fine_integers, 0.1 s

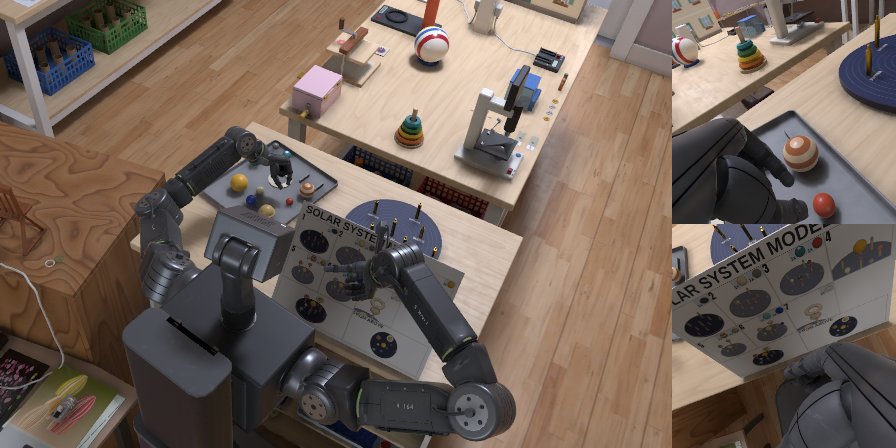R 271 -85 331, -30 83 -47, 54 -26 -80, 81, tips 13 -10 103, 18 89 104, 3 90 105, -11 90 102, -24 88 86. L 617 328 71, -7 -37 -93, -98 19 0, 6, tips 13 -26 105, 13 -53 106, 6 -37 62, -8 -34 56, -18 -33 50. Base. Camera -494 -497 1444, 58 33 -74, 58 -81 10
27068,-8543,33140,-19062,-7885,-547,8060,1252,-1042,10327,1774,8908,10424,333,8969,10525,-1052,9000,10214,-2365,8791,8572,61729,32817,7149,18032,-21749,3472,642,1266,-2567,10498,1311,-5272,10556,564,-3667,6187,-806,-3418,5569,-1821,-3269,4957,0,0,0

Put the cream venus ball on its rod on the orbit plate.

27029,-8510,33153,-19073,-7888,-546,8060,1252,-1034,10329,1776,8898,10428,329,8961,10529,-1056,8989,10218,-2366,8784,8577,60368,37932,6504,18868,-21124,3620,2362,1267,-1485,10487,1245,-6402,10564,564,-3664,6193,-806,-3420,5582,-1808,-3270,4962,-1,0,0
